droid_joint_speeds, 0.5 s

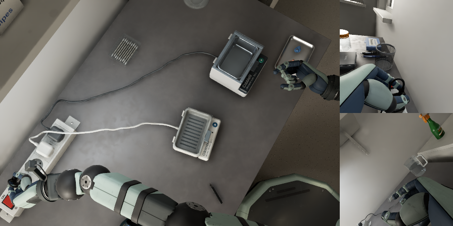R joints 73 26 94 110 -3 26 -6, 489 156 192, -6 100 7, 98 7 -16, 18, tips 13 18 104, 13 61 105, 5 36 62, -8 34 55. L joints 127 59 -14 45 30 -1 75, 400 865 114, 67 53 -53, 70 -69 19, 6, tips 13 -24 105, 13 -47 106, 6 -38 53, -8 -36 47. Torso joints 564. Camera 258 506 1037, 24 -7 -97, -23 -97 1

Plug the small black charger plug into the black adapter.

[0.00, 0.00, 0.00, 0.00, 0.00, 0.00, 0.00, 0.78, 0.000, 0.000, 0.000, 0.000, 0.000, 0.000, 0.000, 0.000, 0.000, 0.000, 0.000, 0.000, 0.01, 0.00, 0.00, 0.03, 0.00, 0.02, 0.00, 1.00, 0.000, 0.000, 0.000, 0.000, 0.000, 0.000, 0.000, 0.000, 0.000, 0.000, 0.000, 0.000, 0.000]
